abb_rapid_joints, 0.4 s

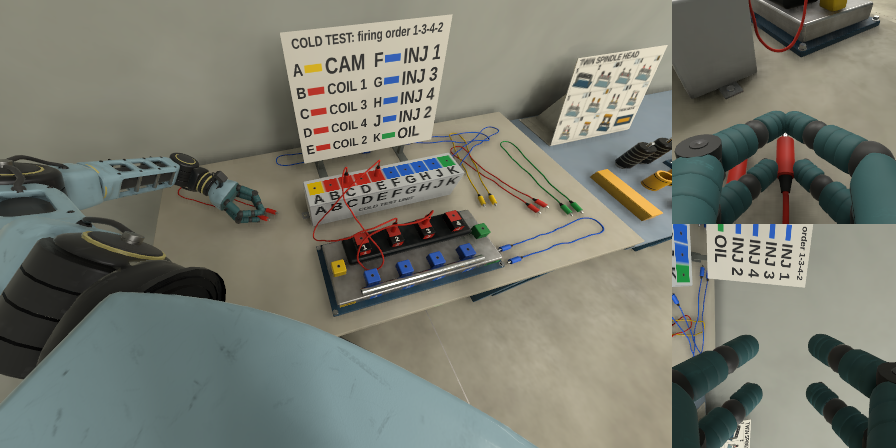R joints 72 97 -56 114 145 -36 -51, 510 -289 1238, 70 69 -21, 8 21 97, 30, tips 19 -23 131, 19 23 131, -19 23 131, -19 -23 131. L joints 19 84 -56 76 158 -79 -37, 353 380 868, 7 -89 -44, -100 -7 -1, 0, tips 19 6 130, 19 -5 130, -19 -11 131, -19 13 131. Torso joints 705. Base. Head 25 58. Camera 115 29 1391, 48 22 -85, 42 -91 0
T_ROB_R: MoveAbsJ [71.7,96.7,-56.3,114.3,144.5,-35.6,-51.0], vmax, fine, tool0;
T_ROB_R: g_MoveTo 30.4;
T_ROB_R: Set_thumb [18.6,-23.4,130.9];
T_ROB_R: Set_index [18.6,23.1,131.2];
T_ROB_R: Set_middle [-18.6,23.1,131.2];
T_ROB_R: Set_ring [-18.6,-23.1,131.2];
T_ROB_L: MoveAbsJ [19.3,83.5,-56.1,76.3,158.0,-79.0,-36.5], vmax, fine, tool0;
T_ROB_L: g_MoveTo 0.0;
T_ROB_L: Set_thumb [18.6,6.2,130.0];
T_ROB_L: Set_index [18.6,-4.7,130.3];
T_ROB_L: Set_middle [-18.6,-11.0,130.6];
T_ROB_L: Set_ring [-18.6,13.5,130.7];
Set_torso [705.1];
Set_base [0.0,0.0,0.0];
Set_head [24.6,58.1];

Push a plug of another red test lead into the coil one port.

T_ROB_R: g_MoveTo 30.1;
T_ROB_R: Set_thumb [18.6,-23.1,130.2];
T_ROB_R: Set_index [18.6,22.7,131.3];
T_ROB_R: Set_middle [-18.6,22.7,131.3];
T_ROB_R: Set_ring [-18.6,-22.7,131.3];
T_ROB_L: MoveAbsJ [19.4,84.4,-55.8,77.2,158.4,-79.3,-36.1], vmax, fine, tool0;
T_ROB_L: Set_thumb [18.6,-2.9,126.0];
T_ROB_L: Set_index [18.6,10.3,122.1];
T_ROB_L: Set_middle [-18.6,6.3,122.7];
T_ROB_L: Set_ring [-18.6,-4.2,122.9];
Set_base [0.0,-0.2,0.0];
